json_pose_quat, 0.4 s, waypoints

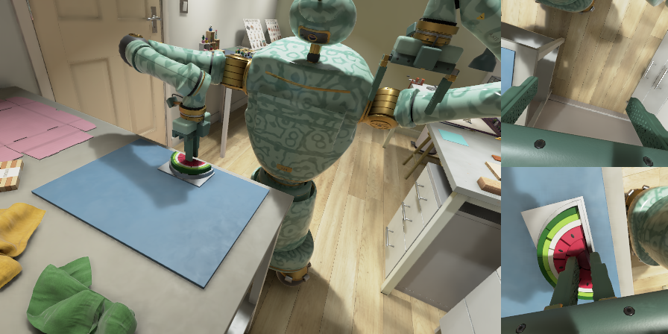R 419 -245 814, 0 0 -100, -100 9 0, 15. L 344 226 1077, 0 0 -100, 0 100 0, 110. Base. Camera 977 78 1218, -81 -21 -55, -34 93 15
{"right": {"position": [0.419, -0.245, 0.814], "rotation": [0.001, -0.675, 0.738, 0.000], "gripper": 0.015}, "left": {"position": [0.344, 0.226, 1.077], "rotation": [0.001, 0.001, -1.000, 0.000], "gripper": 0.110}, "base": [0.000, 0.000, 0.000]}

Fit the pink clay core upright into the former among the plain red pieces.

{"right": {"position": [0.423, -0.261, 0.868], "gripper": 0.064}, "left": {"position": [0.344, 0.227, 1.077]}}
